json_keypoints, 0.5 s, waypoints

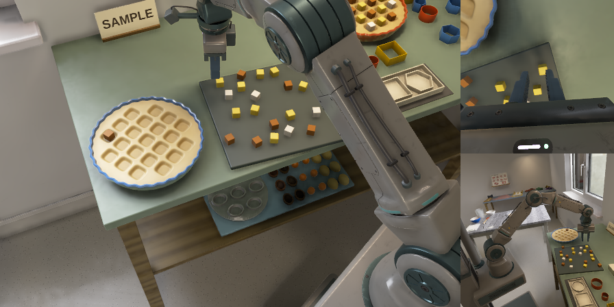R 664 -142 78, 0 0 -100, 72 -69 0, 26. Camera 107 407 829, 40 -43 -81, -73 -68 1
{"arm": {"points": [663.9, -142.2, 198.3, 647.5, -125.9, 78.3, 680.9, -158.0, 78.3]}}

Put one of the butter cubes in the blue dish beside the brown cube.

{"arm": {"points": [661.4, -157.8, 185.1, 643.4, -143.2, 65.1, 679.7, -172.1, 65.1]}}
